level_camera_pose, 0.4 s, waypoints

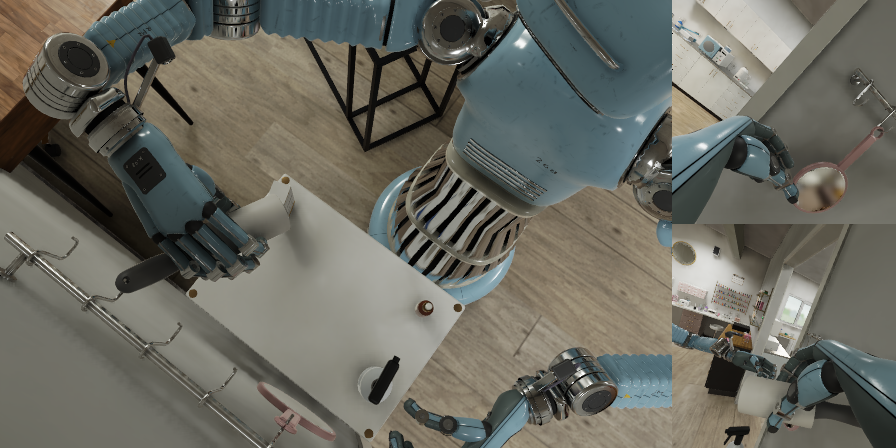R -113 668 154, 41 91 -3, 49 -25 -83, 43, tips 16 61 128, 25 121 128, 6 121 127, -11 120 122, -27 119 106. L 96 804 -86, -88 13 46, 47 4 88, 28, tips 16 -67 127, 25 -111 127, 7 -111 127, -11 -112 122, -27 -115 106. Camera 1994, 0 97 23, 100 0 0
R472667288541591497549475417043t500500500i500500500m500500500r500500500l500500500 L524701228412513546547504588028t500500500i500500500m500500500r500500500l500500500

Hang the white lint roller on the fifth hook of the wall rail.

R465682287514594470567469432029t501521496i499483498m500489498r500495500l500499500 L524701228412513546547503588028m500499500r500501500
